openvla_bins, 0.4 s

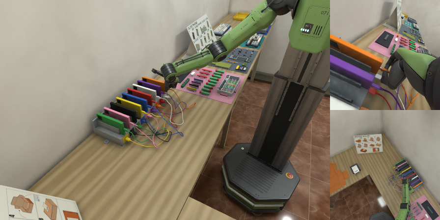R 18 -118 1271, -19 71 68, 47 -54 70, 0, tips 18 37 106, 19 56 107, 7 45 63, -10 43 56. Base. Camera 789, -2 -78 -63

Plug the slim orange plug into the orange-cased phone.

128 128 128 128 132 126 0 128 128 128 128 128 128 128 128 128 128 128 128 128 128 128
